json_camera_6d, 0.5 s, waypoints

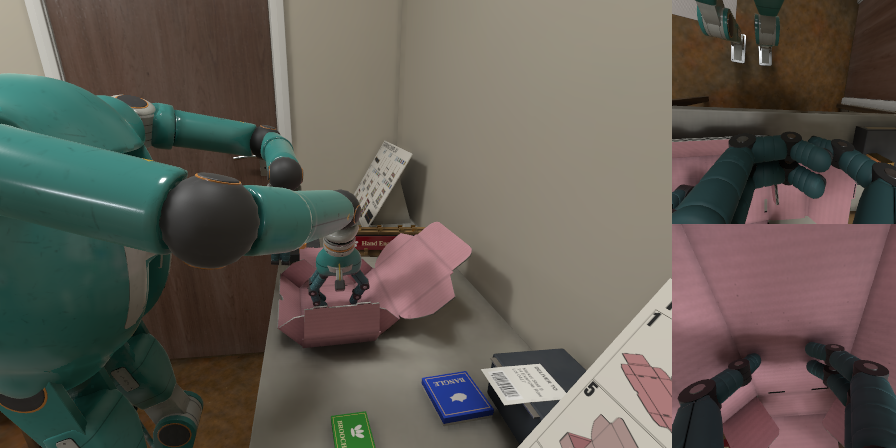R 4 163 753, -1 80 59, -100 3 -6, 49, tips 0 -34 146, 12 31 144, -12 33 147. L -133 102 825, -12 87 48, -10 -49 86, 0, tips 0 31 129, 12 22 97, -12 22 97. Base. Camera 425, -2 -94 -33
{"right": {"position": [0.004, 0.163, 0.753], "rotation": [0.072, 0.593, -0.802, -0.997, 0.033, -0.065], "gripper": 0.049, "thumb": [0.000, -0.034, 0.146], "index": [0.012, 0.031, 0.144], "middle": [-0.012, 0.033, 0.147]}, "left": {"position": [-0.133, 0.102, 0.825], "rotation": [-0.987, -0.058, -0.152, -0.104, -0.494, 0.863], "gripper": 0.000, "thumb": [0.000, 0.031, 0.129], "index": [0.012, 0.022, 0.097], "middle": [-0.012, 0.022, 0.097]}, "base": [0.000, 0.000, 0.000]}

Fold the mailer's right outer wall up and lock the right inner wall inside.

{"right": {"position": [0.005, 0.178, 0.757], "rotation": [0.075, 0.593, -0.802, -0.997, 0.051, -0.055], "gripper": 0.053, "thumb": [0.000, -0.034, 0.146], "index": [0.012, 0.040, 0.151], "middle": [-0.012, 0.033, 0.147]}, "left": {"position": [-0.099, 0.113, 0.833], "rotation": [-0.989, -0.028, -0.142, -0.110, -0.491, 0.864], "gripper": 0.000, "thumb": [0.000, 0.031, 0.130], "index": [0.012, 0.022, 0.097], "middle": [-0.012, 0.021, 0.100]}, "base": [0.000, 0.000, 0.000]}
